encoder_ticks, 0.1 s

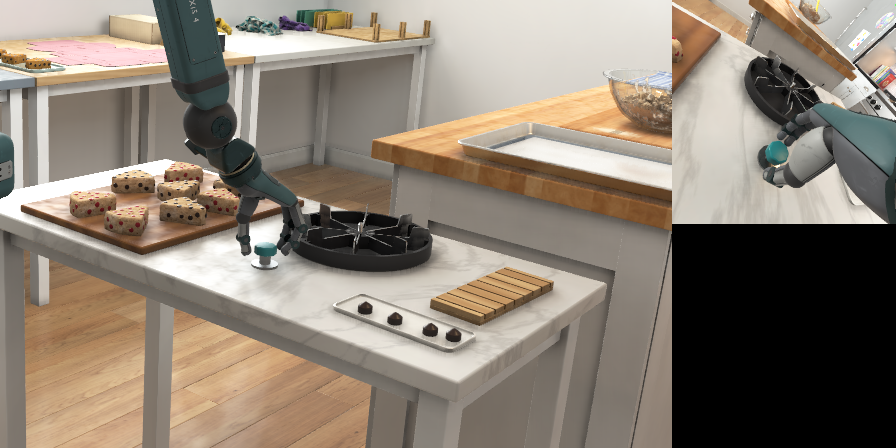R joints 38 44 119 -20 9, 484 -300 35, 6 7 -100, 71 -70 0, 47, tips 15 16 125, 24 78 125, 6 78 126. Torso joints 670. Base. Camera -882 -834 534, 91 28 -30, 32 -94 8
2475,2552,3400,1818,2150,47,15,16,125,24,78,125,6,78,126,670,0,0,2048

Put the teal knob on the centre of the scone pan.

2475,2553,3399,1818,2150,33,15,28,125,24,66,125,6,66,126,670,0,0,2048
